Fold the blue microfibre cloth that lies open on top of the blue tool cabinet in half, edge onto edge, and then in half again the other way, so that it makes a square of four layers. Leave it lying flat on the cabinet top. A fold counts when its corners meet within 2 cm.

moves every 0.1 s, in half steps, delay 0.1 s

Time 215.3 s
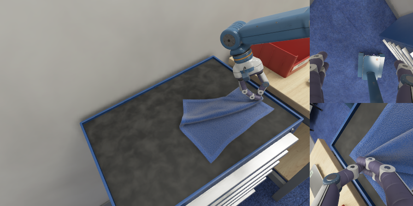C549 R576642368538584461413547515000t500498644i512499645m488511646e607558335 L438590186500600500526500596126t500575645i512426647m488426647e521521163

R516504491
hold
R516492493
hold
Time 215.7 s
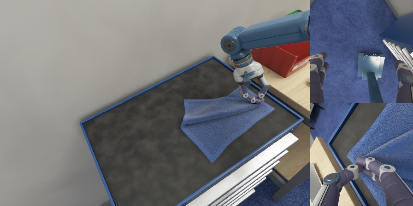C549 R577645368539583461413547513000t500498644i512499645m488510646e606559335 L438590185500600500526500596126t500575645i512426647m488426647e521521163

hold
Rt500512493
R516490493t500504497i500499498m500494497
R518490492t500488501i500515501m500506500
R521490491t500478501i500525501m500514500
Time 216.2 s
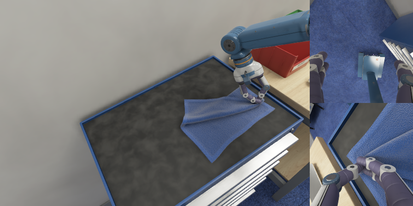C549 R577645368539583461412547513000t500496644i512500645m488511646e606559335 L438590185500600500526500596126t500575645i512426647m488426647e521521163

R523490492t500477502m500515501
R523490492t500483501i500516501m500514501
R524490490t500494501i500510501m500511501
R525490491t500499500i500508500m500510501
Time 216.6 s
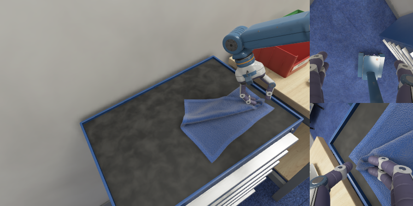C549 R578645368538584461412546513032t500473645i512523646m488522646e608559335 L438590185500600500526500596126t500575645i512426647m488426647e521521163

R528488490t500501500i500506500m500509501
R529484489498500499500m500508501
R531478490t500501500
R531474490i500501501
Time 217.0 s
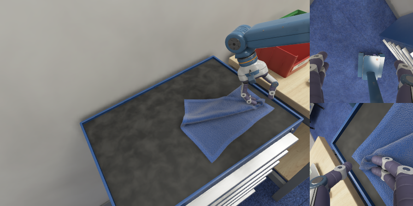C549 R580644367539583461412546513038t500473646i512529646m488529646e612561335 L438590185500600500526500596126t500575645i512426647m488426647e521521163

R517458489i500499501m500502501
R496444491503504499500i500498501m500499501
R465440497512516500500i500496500m500495500
R441444499520530497500m500494500
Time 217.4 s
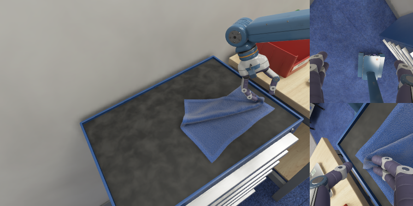C549 R578637368538584461413546515039t500474646i512528647m488531647e614561335 L438590186500600500526500596126t500575645i512426647m488426647e521521163

R428456499530546496500
R422464500539560496500
R427472503541568500500
R434478505540572502500
